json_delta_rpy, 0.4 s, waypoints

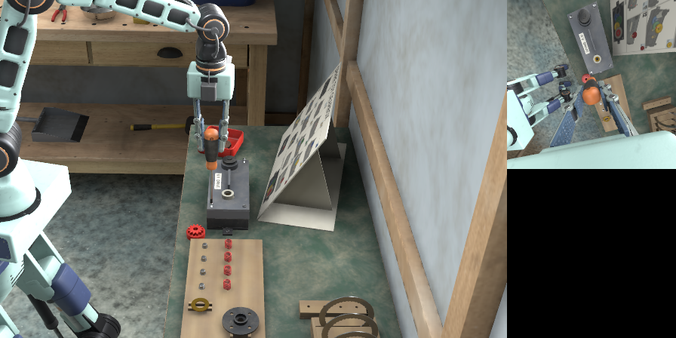R 446 199 250, 0 0 -100, 99 15 0, 32. Base. Camera 799 -1054 1051, -16 81 -56, 98 22 3

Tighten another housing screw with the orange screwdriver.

{"arm": {"position": {"x": -1.6, "y": -0.3, "z": -6.0}, "rotation": {"roll": -0.2, "pitch": -0.4, "yaw": -55.9}, "grip": 0.16}, "base": {"forward": -0.1, "left": 0.1, "turn_left": 0.0}}
